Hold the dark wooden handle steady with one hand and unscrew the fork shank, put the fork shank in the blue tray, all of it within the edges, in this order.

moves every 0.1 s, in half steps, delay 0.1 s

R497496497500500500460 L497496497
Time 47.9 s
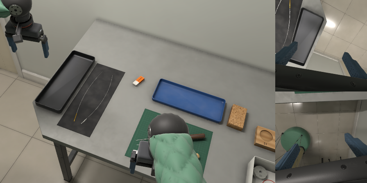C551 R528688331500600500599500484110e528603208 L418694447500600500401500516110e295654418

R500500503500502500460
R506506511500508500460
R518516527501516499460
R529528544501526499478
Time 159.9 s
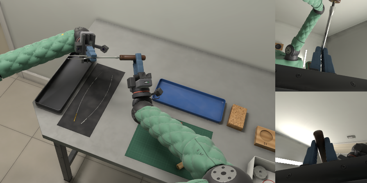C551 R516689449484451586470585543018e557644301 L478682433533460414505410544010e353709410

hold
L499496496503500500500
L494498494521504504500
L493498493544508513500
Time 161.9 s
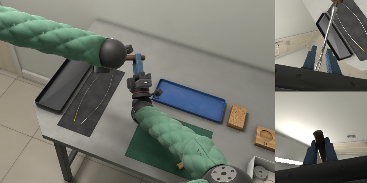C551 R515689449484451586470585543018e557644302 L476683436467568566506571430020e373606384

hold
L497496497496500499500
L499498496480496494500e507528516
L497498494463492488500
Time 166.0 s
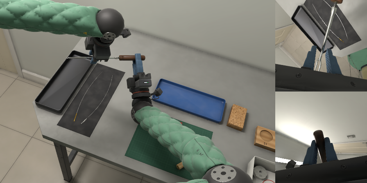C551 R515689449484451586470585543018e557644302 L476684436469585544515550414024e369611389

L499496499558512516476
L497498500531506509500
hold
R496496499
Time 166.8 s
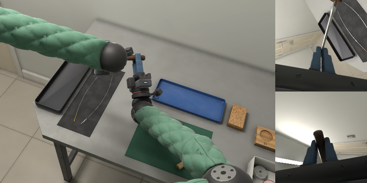C551 R515689449484451586470585543018e557644302 L476684436466567566505571430005e375605382

L499500496463492486500
L497502497439486478500
R496496499 L497502494421482474500
L500500494414482473500
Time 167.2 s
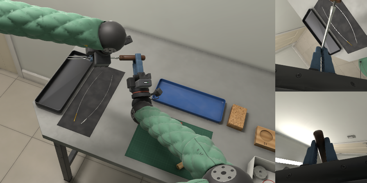C551 R515689449485452586470585543018e557643302 L476684435472592529520534408004e367616393

L500500492412482474500
L501498490412480474500
L501498490411480473500
L500498492411482473500
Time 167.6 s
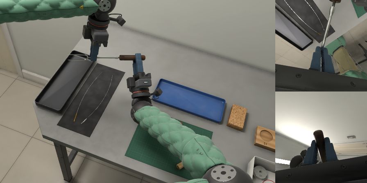C551 R516689449485452586470585542018e557644302 L477684434492592463533467411004e363639405

L500496492410482474500
L500494492410482474500
L501494493408480473500
L501494493408480473500
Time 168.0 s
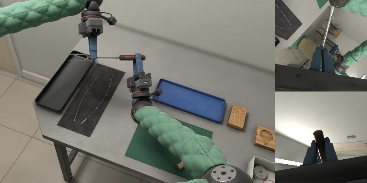C551 R516689449485452586470585542018e557644301 L477683433512557419532420449004e362659410

L500494494410482474500e509642494
L501492496411482473500
L503492497412482474500
L501492499427486480500
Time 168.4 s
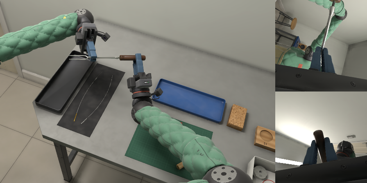C551 R516689449484452586470585543018e557644301 L477682433530492405516402514005e357689412

L499494499446490486519
L499496499469494491500
hold
hold
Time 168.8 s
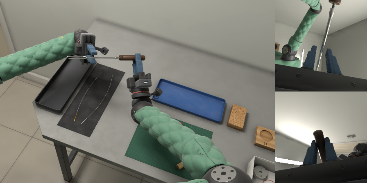C551 R515689449484451586470585543018e557644301 L478682433533459415505411545024e353710410

L497496497503500500500
L496498496521504504500
L493498493544508513500e537412509
L494498491572514522500
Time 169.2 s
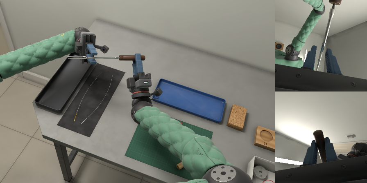C551 R515689449484451586470585543018e557644301 L478682433533469411508407536024e354708410

L493502496592518527500
L493500496599520529500
L493500499603522530500
L494502500603522530500
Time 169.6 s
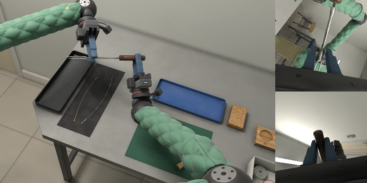C551 R515689449484451586470585543018e557644301 L477683433520536409528409470024e359677412

L494502503604522532500e544356462
L494502506606522530500
L494498506604522529500
L494498506602520529500
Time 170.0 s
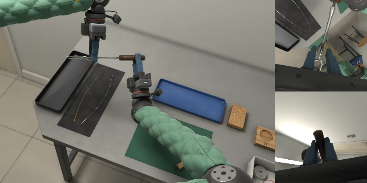C551 R515689449484451586470585543018e557644301 L476685434490594468532473409024e363637404

L494496506603520530500
L496496504603522530500
L497494503599522529500
L499494501582518523500e563436424
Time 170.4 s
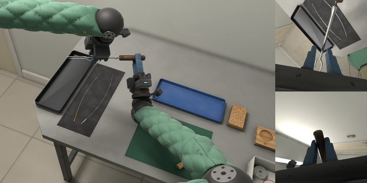C551 R515689449484451586470585543018e557644302 L476684436471589535518541410024e366617394

L500496500559512514476
L499498499530506507500
hold
L496498499503500500500
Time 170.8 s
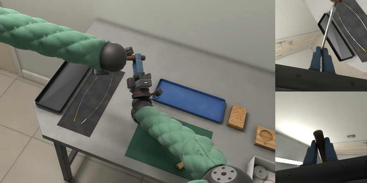C551 R515689449484451586470585543018e557644302 L476684436467567566505572430005e374604381

R497496497 L497498497499498499500
L497498494482496493500
L497500494462492487500
L496502496439486481500
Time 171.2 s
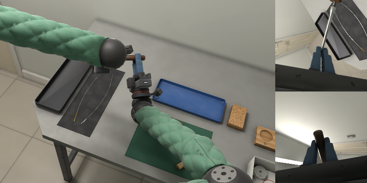C551 R515689449484451586470585543018e557644302 L476684436468574560508565424005e373605383

L497502494420482475500
L499502496412480474500
R499496496 L500500492410480474500
L501498490411480473500
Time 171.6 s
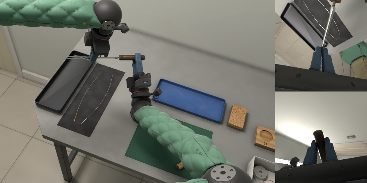C551 R515689449485452586470585542018e557644302 L476684435479598504526509404004e365621397

L501496490411480473500
L501496490412482474500
L500496492412482474500
L500496492408480473500
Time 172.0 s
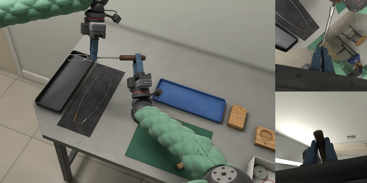C551 R516689449485452586470585542018e557644301 L477684434501581442534445424004e363645407

L499496493408480473500
L500494494410482474500
L501492493410482474500e513642496
L503492494411482475500e504642490
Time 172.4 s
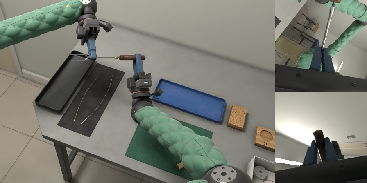C551 R516689449485452586470586542018e557644301 L477683433523525406525405481005e360674412

R494494497 L500492497412482474500e497646486
L499494499428486478500
L499494499446490486519
L501494499470494493500
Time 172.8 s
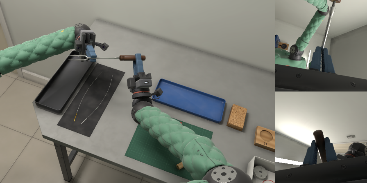C551 R515689449484452586470585543018e557644301 L477682433533467412508408538005e354703411

L500496497
hold
R499496499
hold
hold
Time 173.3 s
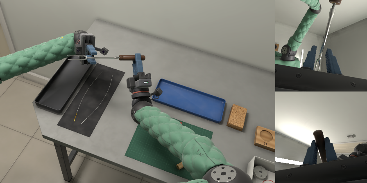C551 R515689449484451586470585543018e557644301 L478682433534459415505411546024e352710410

hold
L496496496521504504500
L493496493545508512500
L493496493569514519500
L494502494586518525500
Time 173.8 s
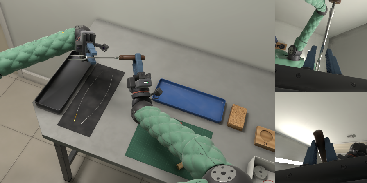C551 R515689449484451586470585543018e557644301 L478682433532474409510405531024e354702411

L496500496596520529500
L493502499599520529500
R497496497 L493500501597518527500e547354473
L494500503599518529500
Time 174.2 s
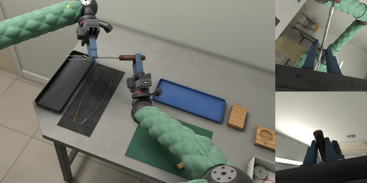C551 R515689449484451586470585543018e557644301 L477683433518541411528411464024e361671411

L494500503596520529500
L494498503597520530500
L496498504599520529500
L494496506597520527500
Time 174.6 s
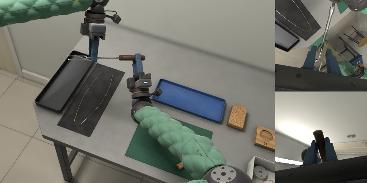C551 R515689449484451586470585543018e557644301 L476684434490594469533473409024e363633403

L496496504596520526500
L497496503593518526500
L499496501575514522500
L499496499554512514476
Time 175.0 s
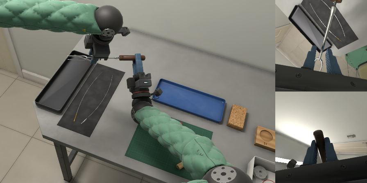C551 R515689449484451586470585543018e557644302 L476684435471588538517544412024e369611389

L497498500528506509500
hold
hold
hold
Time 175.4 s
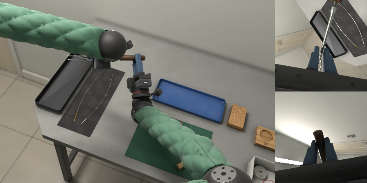C551 R515689449484451586470585543018e557644302 L476684436468578554511560421005e371608386

hold
L499496496497500497500
L497498497486496494500
L497498497469492489500e500542528
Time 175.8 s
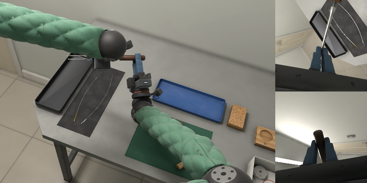C551 R515689449484451586470585543018e557644302 L476684435468578554511559420004e371608386

L496500496446488483500
L494500494431486478500
R499496499500500500500 L494500494425484476500
L496498493427484477500
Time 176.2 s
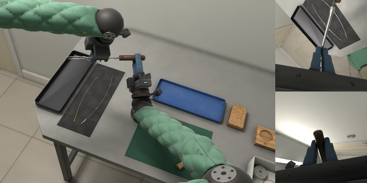C551 R515689449485452586470585543018e557644302 L476684435475595519522525406004e365618395

L497496491425484478500
L499496490424484480500
L496496490422484478500
L494496491424484477500
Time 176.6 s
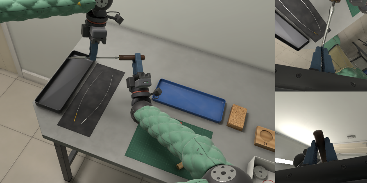C551 R515689449485452586470585542018e557644302 L476684434492593464533468411004e362638405

L493496493424486477500
L496494493425486478500
R499496496 L499496493438488483500
L497496494453492487500
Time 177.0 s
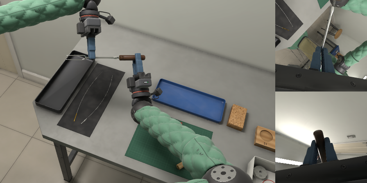C551 R515689449484451586470585543018e557644301 L476683433512560421531422446005e360661411

L496496493476496493500
hold
hold
L497496497500500500500
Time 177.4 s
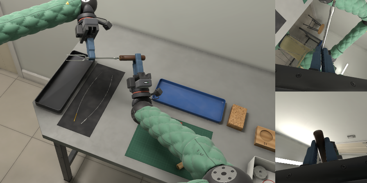C551 R515689449484451586470585543018e557644301 L476683433518541410528411465005e359670412

hold
hold
R497496500 L496498499
L496498499
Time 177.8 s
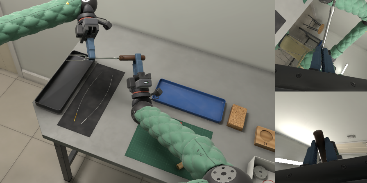C551 R515689449484451586470585543018e557644301 L476683433518540410528411465005e359670412

R496496499
hold
hold
hold
L490496496
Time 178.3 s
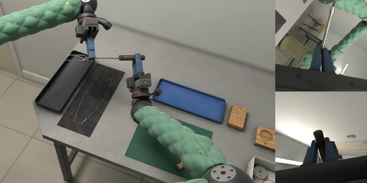C551 R515689449484451586470585543018e557644302 L476683433518541410528411465005e359670412

R500496497 L484494493
R503500494496500499500 L475492491e499502501
R509506492489500497500 L472492489499498499500e489500506
R521514485479502493500e502488479 L479498487e491512506
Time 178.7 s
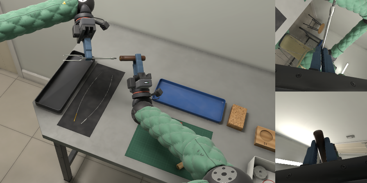C551 R516690449484454587470586541018e557644301 L472682432518540410528411465005e355670413

R533522479469502489500 L493506487497496497500
R543530472459502487500e510494439 L509514489494494497500
R548536469453504487500e513502428 L517520489494490497500
R551540466451504487500e507494436 L524524487493490496500
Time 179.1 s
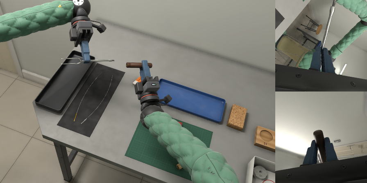C551 R525697443483482597479597514018e561643283 L473686429524537410528409470005e350674415

R548540466451504487500e499474453 L521522490494490494500
R548540466449504486500e489452474 L521522490494490494500
R548538464449502486500e480432491 L521522490496490496500
R551538461449502486500e479436501 L523524489493490496500
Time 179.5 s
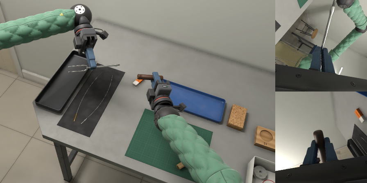C551 R536707436485520597489597478018e559633273 L479691428531532411527407476005e349680415

R554540458449502486500 L523522489493490496500
R555544456449502486500 L523524489493490496500
R555544456449500486500 L524524487496490496500
R555542454449498486500 L523522489496490496500
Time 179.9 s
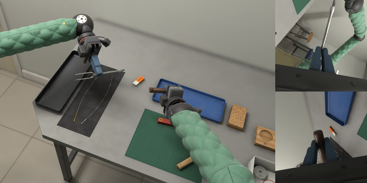C551 R549717427490556582498583444018e556626269 L484697426539527412526405482005e350686415

R557542452449498488500e508522514 L523522489493490496500
R555542451449498488500e500500537 L523522489493490496500
R555542451448496487500 L521522490494490494500
R560542447446496488500 L521524490494490494500
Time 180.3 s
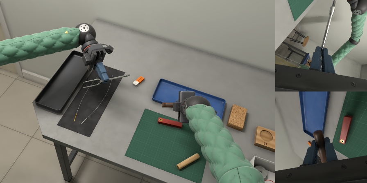C551 R563727417495583556505556417018e556626271 L490703424546521414524404489005e351692414

R561542445448496490500 L523522492494490497500
R561540445448496490500 L524522490494490497500
R558538448451496490500e482488596 L523522489494490494500
R551538455458496491500e482496596 L523522489494490494500
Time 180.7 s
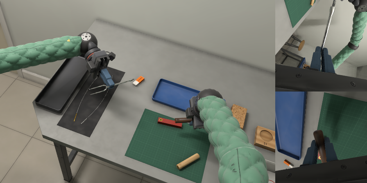C551 R575736406499597525510525404018e554623279 L495708422552517416522403494005e352697413

R538536465465496493500 L523524489493490496500
R526536475476496496500 L523522489494490497500
R514534486486498497500 L523522489496490496500
R504530493 L523520489494490494500
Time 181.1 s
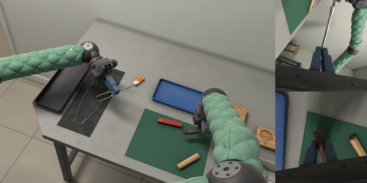C551 R583745400503600502513502401018e551621293 L500714421558512419519402500005e353704411

R499526499 L521520487493490496500
R497522497 L517518492494490497500
R497514497 L513512493497492497500
R496508499 L507508496
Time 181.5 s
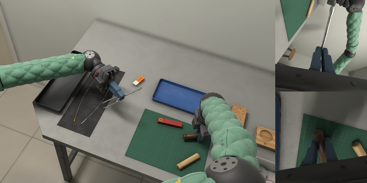C551 R584751400503600501513500401018e552624296 L505719419564507423516401505005e353710409

R496504499500500500513 L504504496499498499500
R499500499
hold
hold
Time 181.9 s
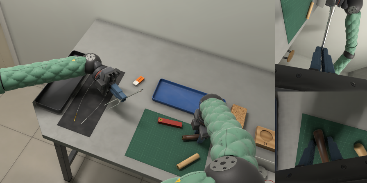C551 R584753400503600500513500401031e552625297 L507720419565505424515401506005e354712409

hold
hold
L499496499
hold
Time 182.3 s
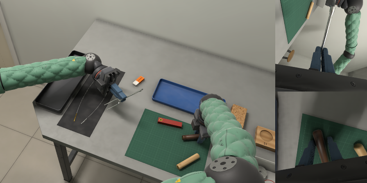C551 R584753400503600501513500401031e552625297 L507720419565505424516401506005e354712409

R496494496
hold
hold
hold
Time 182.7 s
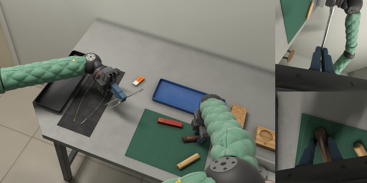C551 R583752399503600501513500401031e552625297 L507720419565505424516401506005e354712409

hold
R499486499
R499476499
R496458499501500499500
R490446499503498500500e497492500
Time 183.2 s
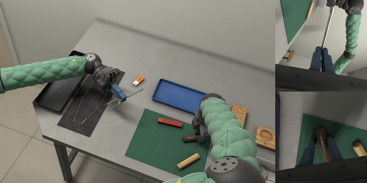C551 R583750400503600501513500401031e552623295 L507720419565505424516401506005e354712409

R472440505510494507500e503498483
R450442512518490513500
R428446518527484519500
R412448525532480524500
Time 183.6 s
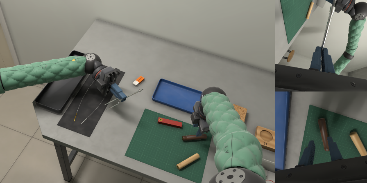C551 R578739401499600508517508402031e552621287 L507720419565505424515401506005e354712409

R405450526534478526500
R399446526537476526500e531578444
R397444526538476527500
R398444525538478527500
